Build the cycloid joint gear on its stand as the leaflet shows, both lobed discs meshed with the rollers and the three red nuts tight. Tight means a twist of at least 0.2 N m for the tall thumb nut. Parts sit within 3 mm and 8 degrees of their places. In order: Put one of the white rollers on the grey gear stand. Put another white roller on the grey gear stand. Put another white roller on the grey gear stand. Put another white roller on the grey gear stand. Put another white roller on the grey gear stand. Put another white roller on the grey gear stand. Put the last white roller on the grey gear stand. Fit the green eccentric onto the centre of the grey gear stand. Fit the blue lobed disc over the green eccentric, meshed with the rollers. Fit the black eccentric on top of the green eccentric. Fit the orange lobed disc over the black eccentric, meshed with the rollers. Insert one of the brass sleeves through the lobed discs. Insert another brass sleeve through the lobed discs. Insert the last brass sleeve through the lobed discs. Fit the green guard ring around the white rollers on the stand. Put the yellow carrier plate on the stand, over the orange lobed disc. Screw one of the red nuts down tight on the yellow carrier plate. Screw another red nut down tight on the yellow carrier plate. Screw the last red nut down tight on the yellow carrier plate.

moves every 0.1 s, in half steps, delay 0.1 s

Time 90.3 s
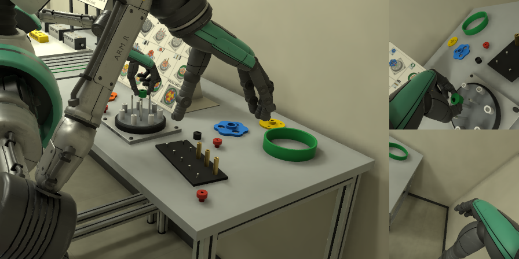C524 R516565412501600500594499533096t515488623i521606624m504606625r487607622l472604602e461585366 L472626590500600500406500466015t515467624i516434625m505442600r489447592l477452583e367578605

hold
Lm500508501r500508501l501506501
Lm500496506r499496506l500497505
Lm500489508r500490508l500497505
Lm500488508r500490508l500491507
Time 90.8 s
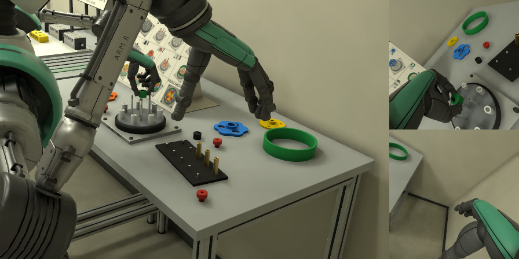C524 R516564412501600500594499533096t515488623i521606624m504606625r487607622l472604602e461585366 L472626590500600500406500466016t515468624i516434625m505440605r488445598l477451587e367578605

Lm500487507r500489507l500490506
Lm500486506r499488506l499490506
Lm500486505r499487506l498489505
Lm500485504r499487505l498489504
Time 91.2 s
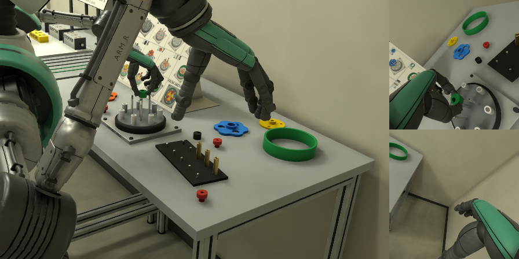C524 R516564412501600500594499533096t515488623i521606624m504606625r487607622l472604602e461585366 L472626590500600500406500466024t515468624i516434625m505422614r488430607l476439595e367578605

Lm500485503r499486503l498488503
Lm500484502r499485502l498488502
Lm500484500r499485501l497487501
Lm500483499r499485500l497487500
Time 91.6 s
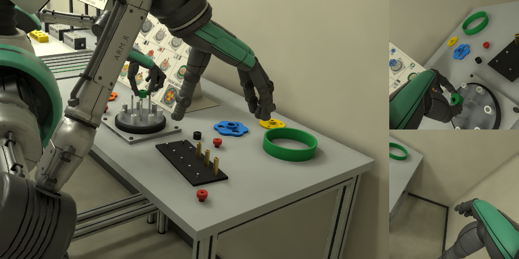C524 R516564412501600500594499533096t515488623i521606624m504606625r487607622l472604602e461585366 L472626590500600500406500466034t515468624i515434625m505403617r487412611l473423598e367578605

Lm500501504r501501504l499501503
Lm500501504r502506505l503505503
Lm500492500r501500503l504505503
Lm500483497r498484498l501493501
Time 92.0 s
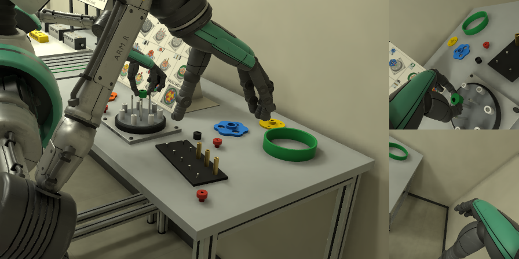C524 R516564412501600500594499533096t515488623i521606624m504606625r487607622l472604602e461585366 L472626590500600500406500466037t515468624i515434625m505396620r488410615l474423601e367578605

Lt501486496m500483496r498484498l497487499
Lm500486496r498484497l495487499
Lm500489497r499486496l495487497
Lm500491498r499488497l496487496
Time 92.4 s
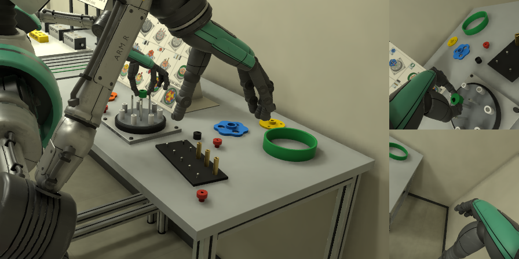C524 R516564412501600500594499533096t515488623i521606624m504606625r487607622l472604602e461585366 L472626590500600500406500466048t515468624i515434625m504375615r485389611l470408601e367578605

Lm500493499r499491498l497487495
Lm500494499r499494499l497488495
Lm500494498r499494499l498491496
hold
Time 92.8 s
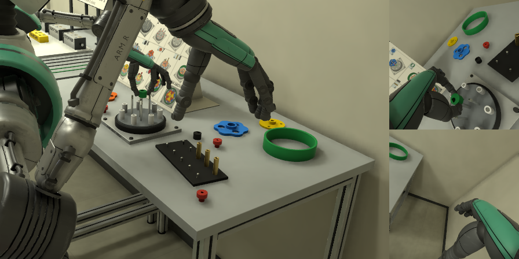C524 R516564412501600500594499533096t515488623i521606624m504606625r487607622l472604602e461585366 L472626590500600500406500466052t515468624i515434625m504366614r484378609l466392595e367578605

hold
L496502501500494498500e496510501
L494504501501488496500e491508497
L496504501
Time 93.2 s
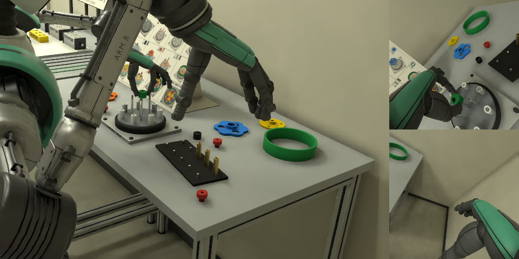C524 R516565412501600500594499533096t515488623i521606624m504606625r487607622l472604602e461585366 L471627590502600500408502462053t515467625i515434625m504364612r484376609l466390594e366579605

L498506500
hold
hold
hold
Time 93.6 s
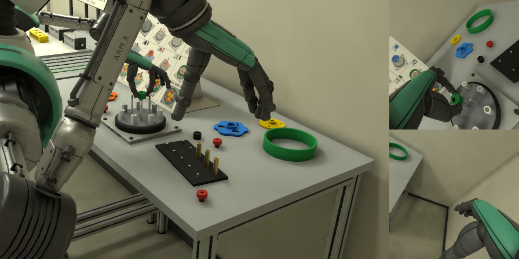C524 R516565412501600500594499533096t515488623i521606624m504606625r487607622l472604602e461585366 L471627590502600501408502461053t515467625i515434625m504364612r484376609l466390594e366579605

hold
L500502500
L500504502498498500500
L500506502
L502506502
L500506500
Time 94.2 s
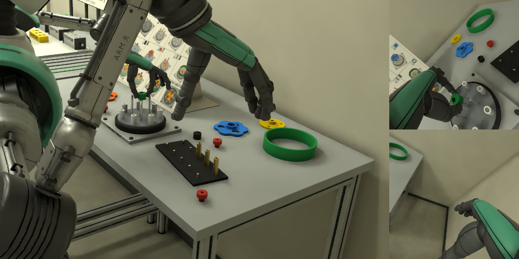C524 R516564412501600500594499533096t515488623i521606624m504606625r487607622l472604602e461585366 L471628590502600500408502460053t515467625i515434625m504364612r484376609l466390594e366579605

L500506500
hold
hold
hold
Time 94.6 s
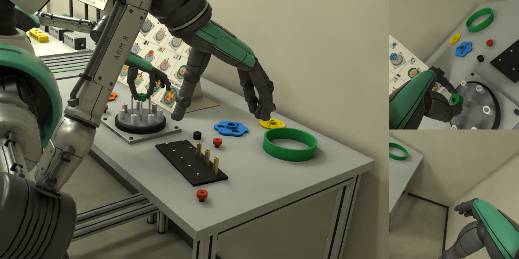C524 R516564412501600500594499533096t515488623i521606624m504606625r487607622l472604602e461585366 L471629590502600500408502460053t515468625i515434625m504364612r484376609l466390594e366579605

L500512500
L500524500
L500532500
L500532500
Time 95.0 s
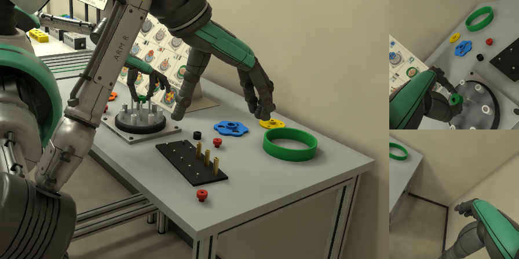C524 R516564412501600500594499533096t515488623i521606624m504606625r487607622l472604602e461585366 L471632590502600500408501460053t515468625i515434625m504364612r484376609l466390594e366579605

L500532500
L500532500
L500532500
L500530500
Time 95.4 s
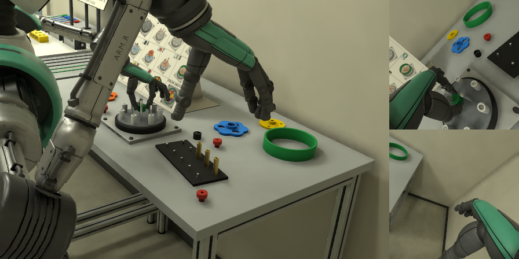C524 R516564412501600500594499533096t515488623i521606624m504606625r487607622l472604602e461585366 L471639590502600500408502460053t515468625i515434625m504364612r484376609l466390594e367579605

L500522500
L500514500
hold
hold
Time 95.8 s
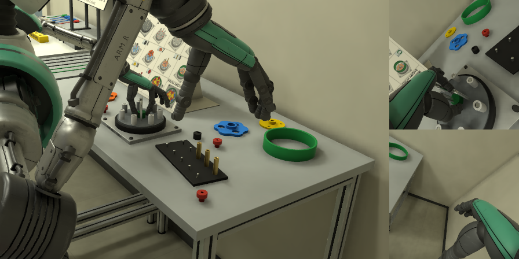C524 R516564412501600500594499533096t515488623i521606624m504606625r487607622l472604602e461585366 L471643590502600500408502460053t515468625i515434625m504364612r484376609l466390594e368580605

hold
Lt500499500i499495500m500495498r500495498l499495498
Lt500499500i498490500
Lt500499500i498490499m500495498r500495498l499495497
Lt500499500i499492500m500495498r500496499l498495497
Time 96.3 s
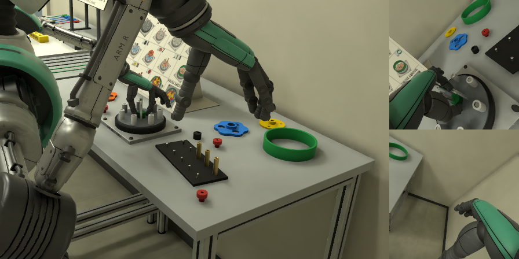C524 R516564412501600500594499533096t515488623i521606624m504606625r487607622l472604602e461585366 L471643590502600500408502460060t515468625i514428625m504360611r484371607l465385592e368580605

Li500499500r500496499l498496497
Li500503501m500495497r500496498l499496497
Li501504500m500495497r499495497l499496496
Lm500495496r499495497
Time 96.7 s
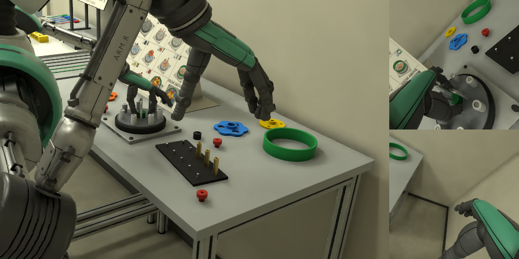C524 R516564412501600500594499533096t515488623i521606624m504606625r487607622l472604602e461585366 L471643590502600500408502460064t515469625i514426625m504354608r484366605l463380588e368580605

Li500502500m500495496r499496498l499498498
Li500501500m500496496r500496498
Lr500496497
Lr500495496
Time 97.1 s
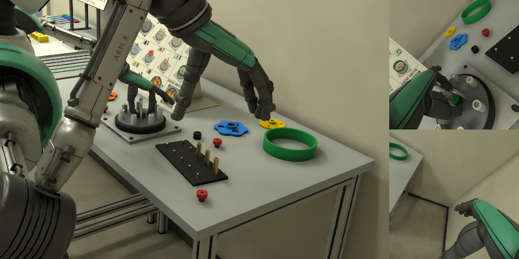C524 R516564412501600500594499533096t515488623i521606624m504606625r487607622l472604602e461585366 L471643590502600500408501460067t515469625i514428625m504347602r483358601l462377585e368580605

Lr500496496
L498500500
L496494501
L498478498
L498460500
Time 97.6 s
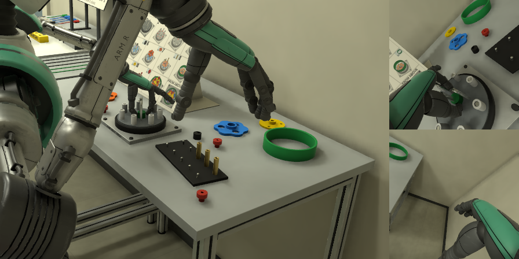C524 R516565412501600500594499533096t515488623i521606624m504606625r487607622l472604602e461585366 L471642590502600500408501460065t515468625i514428625m504347602r483355597l462377585e367579605

L500446500
L500440500i502499500
L500438500i503498500
L500444500i504498500
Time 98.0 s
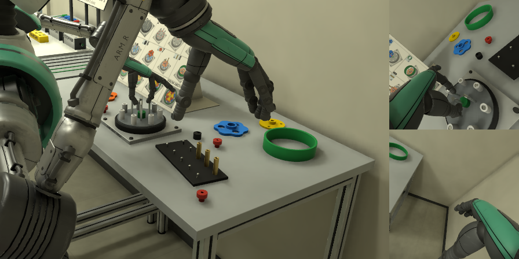C524 R516564412501600500594499533096t515488623i521606624m504606625r487607622l472604602e461585366 L471630590502600500408502460065t515467625i516427625m504347602r483355597l462377585e365579604

L500466500i504499500
L500486500
L500498500i502500500
hold
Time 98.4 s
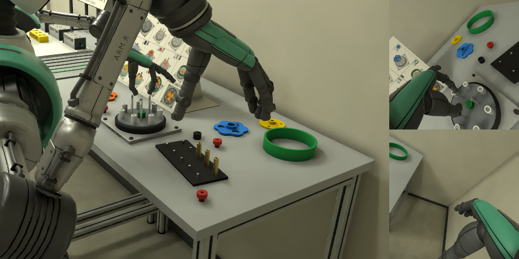C524 R516564412501600500594499533096t515488623i521606624m504606625r487607622l472604602e461585366 L471626590502600500408502460066t515467625i520426625m504347602r483355597l462377585e365578604

L504500501t500524501i495497500m499523517r501523517l504519515
L531496503500502500500t500527499m499575520r504574519l512562515
L559492505t500520499m501602486r507599484l517580483
L586504508500504500500t500508498m503579453r506575450l513559458
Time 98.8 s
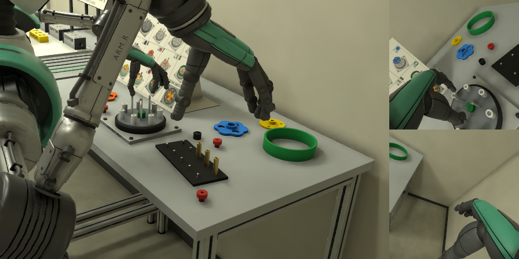C524 R516564412501600500594499533096t515488623i521606624m504606625r487607622l472604602e461585366 L476625591502600500408501461053t515491625i516424625m504422620r486430615l473439599e372579607

L601518510500504500500t500500499
L607528509500504500500t500497500
L605530509500504500500t500495500l500500496e605510508
L605530509502504500500t500497500
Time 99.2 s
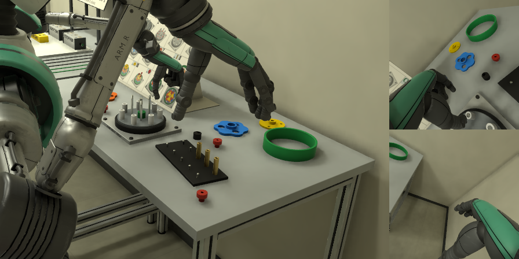C524 R516565412501600500594499533096t515488623i521606624m504606625r487607622l472604602e461585366 L497630593500600499407500464034t515489625i515424625m506456575r490460567l479461560e393582610

L605528511502504500500t501492500i501511499m500500499r500499498l500500499
L605530509t500499500i499500500r500500499l500501500
L605532509500504498500t500497500i500501500
L605530509502504498500i499494501m500500501
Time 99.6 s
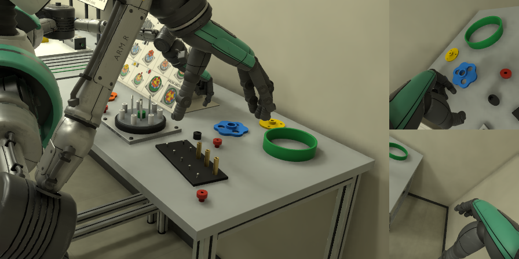C524 R516564412501600500594499533096t515488623i521606624m504606625r487607622l472604602e461585366 L518636595499600499406499466029t515485625i515426625m506456574r490460566l479461559e413585608

L605530511502504498500i500497500
L599528510502504498500t500499500l500499500e589510459
L586524508
L554512506502502498500
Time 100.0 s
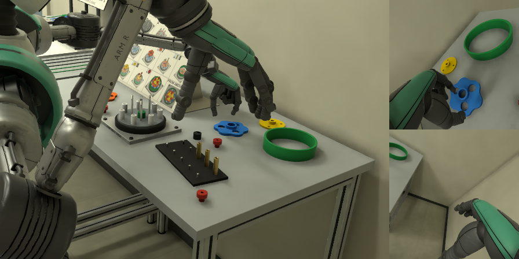C524 R516564412501600500594499533096t515488623i521606624m504606625r487607622l472604602e461584366 L538641597499600500405499469029t515483624i515424625m506456575r490460566l479461559e431587600

L519506503
L501500504
hold
L498504500
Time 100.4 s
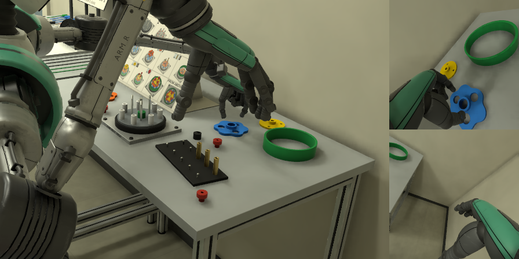C524 R516564412501600500594499533096t515488623i521606624m504606625r487607622l472604602e461585366 L541642598500600500405500469029t515483624i515424625m506456575r490460566l479461559e433588599

L498520502
L498536502
L498540502
L500532500
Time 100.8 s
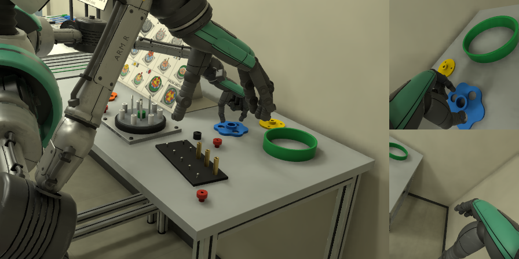C524 R516565412501600500594499533096t515488623i521606624m504606625r487607622l472604602e461585366 L541648598500600500405500469029t515483624i515424625m506456575r490460566l479461559e433590598

L500516500
hold
hold
L500504498
L498506498
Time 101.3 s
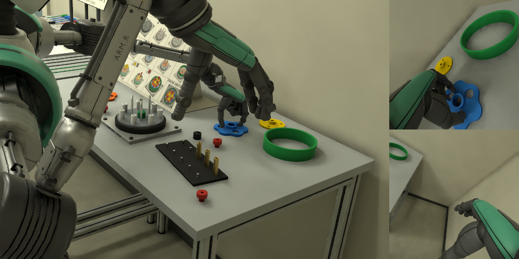C524 R516564412501600500594499533096t515488623i521606624m504606625r487607622l472604602e461585366 L541650598500600500405500469029t515483624i515424625m506456575r490460566l479461559e433591598

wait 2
L500506500
hold
Lt500497500i500502500
Lt500495500i500504500
hold
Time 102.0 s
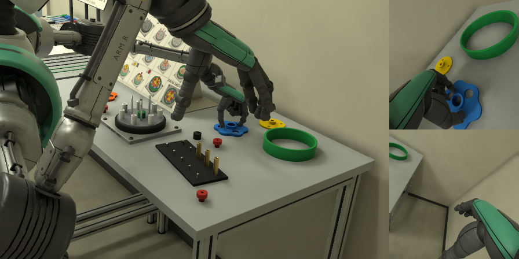C524 R516564411501600500594499533096t515488623i521606624m504606625r487607622l472604602e461585366 L541650598500600500405500469027t515482624i515425625m506456575r490460566l479461559e433591598

Li500504500
Lt501495500i500504500
Li500504500
Lt501494500i500504500
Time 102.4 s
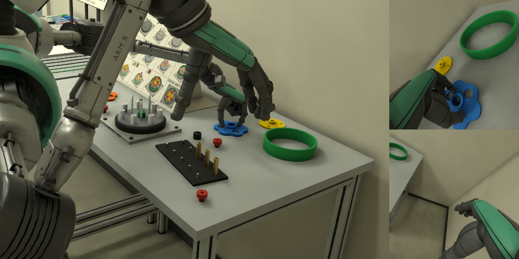C524 R516564411501600500594499533096t515488623i521606624m504606625r487607622l472604602e461585366 L540650598500600500405500469023t515481625i515429625m506456575r490460566l479461559e433591598

Li500504500
Lt501494500i500499500
Lt500494500
Lt500493500
Lt500493499
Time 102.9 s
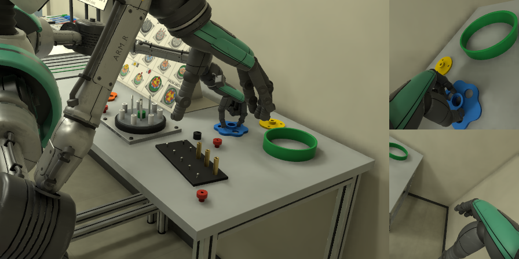C524 R516564411501600500594499533096t515488623i521606624m504606625r487607622l472604602e461585366 L540650598500600500405500469020t515477625i515429625m506456575r490460566l479461559e433591598

Lt500492499
Lt500495499
Lt500494499i500504500m500500499
Lt501491498i501509499m500500497r500500498l500500498
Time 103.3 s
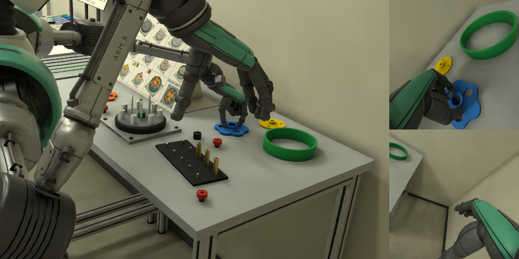C524 R516564411501600500594499533096t515488623i521606624m504606625r487607622l472604602e461585366 L541650598500600500405500469017t515473625i515428626m506456574r490460566l479461559e433591598

Lt501490497i501510498r500500497l501500497
Lt501489498i501510498m500500497r500500497
Lm500500497r500500497l501499497
Lt501489498m500500497r500500497
Lm500500497r500500497l500500498
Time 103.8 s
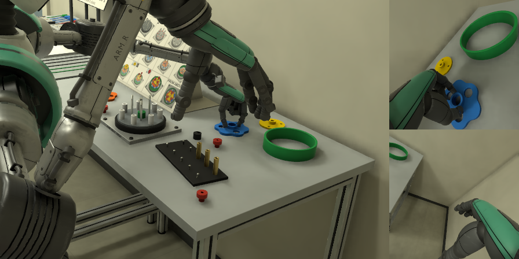C524 R516564411501600500594499533096t515488623i521606624m504606625r487607622l472604602e461585366 L541650598500600500405500469015t515473625i515429625m506456570r490460562l479460556e433591598

Lm500500497r500500497l500500498
hold
Lm499502500r499500502l501500502
Lt501494499m499500502l501500502
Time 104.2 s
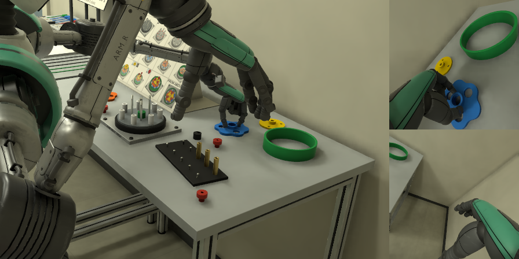C524 R516564411501600500594499533096t515488623i521606624m504606625r487607622l472604602e461585366 L541650598500600500405500469015t515473625i515429625m506456567r490461559l479460554e433591598

Lm500500502
Lm500500502r499500502l501500502
Lm500500502r499500502
Lm499500502r499500502l501500502
Lt501496499m499500502r499500502l501500502
Lm500500502r499500502
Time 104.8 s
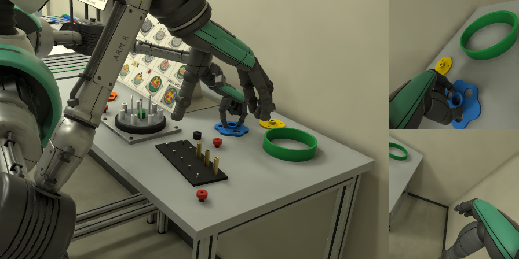C524 R516564411501600500594499533096t515488623i521606624m504606625r487607622l472604602e461585366 L541650598500600500405500469015t515473625i516430625m505457571r489460565l479460558e433591598

Lt500496499m500500502r499500502l501500502
Lt500495499m500500503r500500502
Lr500500502l502500502
Lt500497499m500500503r500500502
Lr500500502l502500502
L498502500m500497510r500498509l500499508
L496486501t500496500m500496510r500497509
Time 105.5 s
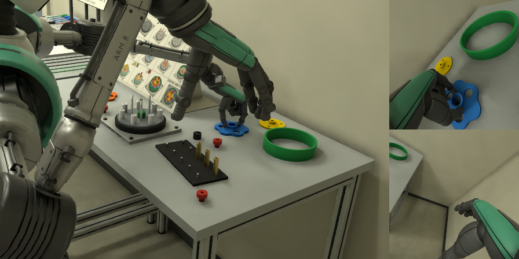C524 R516565412501600500594499533096t515488623i521606624m504606625r487607622l472604602e461585366 L541650598500600500405500469016t515475624i516431625m505458577r489460571l479461563e433591598

L490464500i500507499m500496510r500497510l500498508
L463442498500504498500t501494499m500494510r500495510l500497508
L430438493500510498500i500505499m500494510r500495509l500496508e432470541
L406444493500512500500m499493510r499494509l500495508e410470545
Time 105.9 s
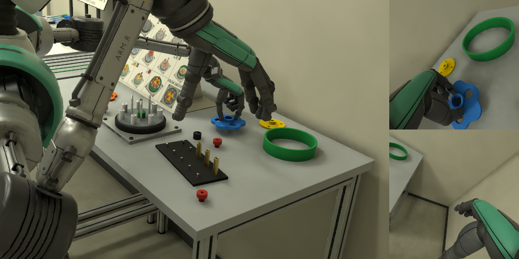C524 R517565412500600500594500533096t515488623i521606624m504606625r487607622l472604602e461585366 L534641597501600500404501472020t515476625i515431625m506451591r489454584l479457575e426587603

L395450491500514502500e403474540
L393456491500514502500
L393458489498514502500
L393456489498514502500
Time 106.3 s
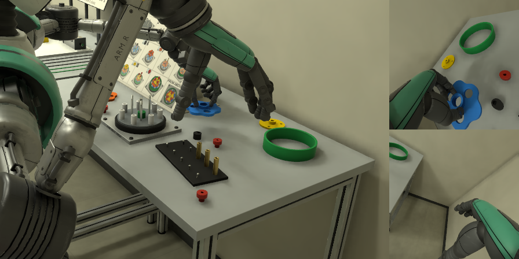C524 R516564412500600500594499533096t515488623i521606624m504606625r487607622l472604602e461585366 L513632595501600501402501481022t515475625i515431625m505446597r488450590l478455579e405583610

L391456489498514502500
L391458489498516502500
L391458491498516502500
L391462491498514502500
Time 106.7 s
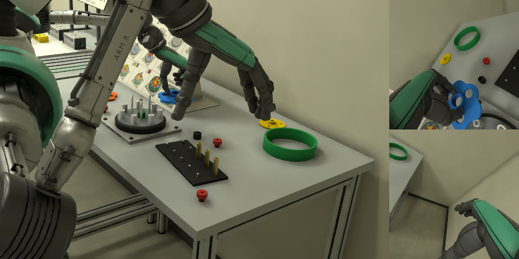C524 R516564412501600500594499533096t515488623i521606624m504606625r487607622l472604602e461585366 L491623593501600500400501491022t515475625i515431625m505446597r488450590l478455579e384580610

L395468491498514502500
L416490491500512502500
L440512493500508502500
L467526497498504502500
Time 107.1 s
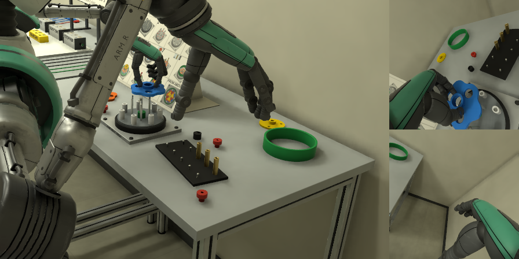C524 R516564412501600500594499533096t515488623i521606624m504606625r487607622l472604602e461585366 L473621591501600501400501499022t515475625i515431625m505446597r488450590l478455579e366579605

L488524500
L498516500
hold
hold
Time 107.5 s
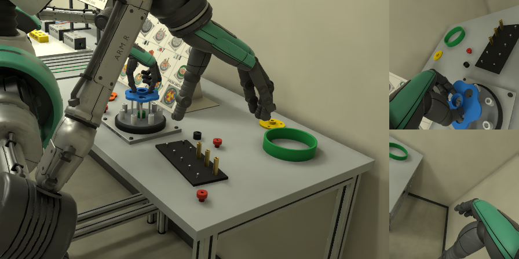C524 R516564412501600500594499533096t515488623i521606624m504606625r487607622l472604602e461585366 L472625590500600500400500499022t515475625i515431625m505446597r488450590l478455579e364578604

hold
Lm501507501r502507501l502505501
Lt500496499m500494507r498495507l497497506
Lm500490509r497491508l495494508
Lm500489509r498491509l496493508
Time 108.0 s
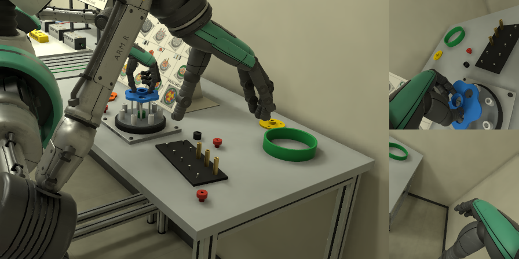C524 R516564412501600500594499533096t515488623i521606624m504606625r487607622l472604602e461585366 L472624591500600500400500499024t515476625i515432625m504443603r487448596l476453585e364578604

Lm500488507r499489508l496492507
Lt500496500m500487507r500488507l497491506
Lm500486506r501487506l498490506
Lm501486505r501487505l499489505
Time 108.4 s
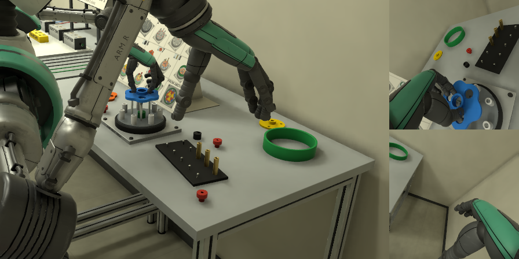C524 R516564412501600500594499533096t515488623i521606624m504606625r487607622l472604602e461585366 L472624591500600500400500499032t515476625i515432625m504428613r486433606l472442594e364578604

Lm501485504r501486504l500488504
Lm500485503r500486503l501487503
Li500504499m500484502r499485502l501487502
Lm500484500r499485501l500487501
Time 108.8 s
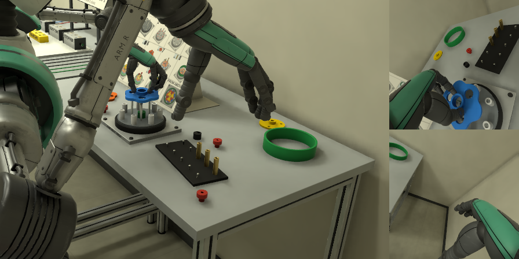C524 R516564412501600500594499533096t515488623i521606624m504606625r487607622l472604602e461585366 L472624590500600500400500499042t515477625i515432625m505409618r487415611l472426599e364578604

Lt501496499m500502504r500502503l500501503
Lm500500504r502507504l502505503
Lm500491501r501500503l504505503
Lt500496500m500483498r499484499l502492501
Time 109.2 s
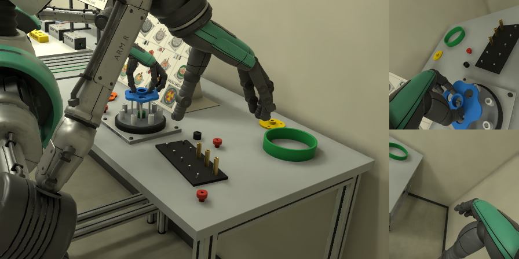C524 R516564412501600500594499533096t515488623i521606624m504606625r487607622l472604602e461585366 L472624591500600500400500499045t515477625i515432625m505402621r488415615l474426602e364578604

Lm500483497r498484499l498486500
Lm500483495r498484498l496486499
Lm500485495r498484496l495487498
Lm500488496r499485496l496487496
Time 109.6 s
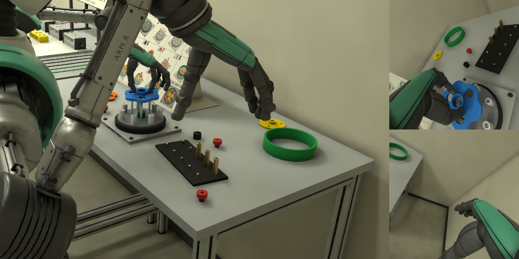C524 R516564412501600500594499533096t515488623i521606624m504606625r487607622l472604602e461585366 L472624591500600500400500499057t515477626i515432625m505379616r485392612l471410602e364578604

Lm500492498r499489497l496487495
Lm500494499r500493499l497487494
Lt500496499m500495499r500494499l497489495
hold
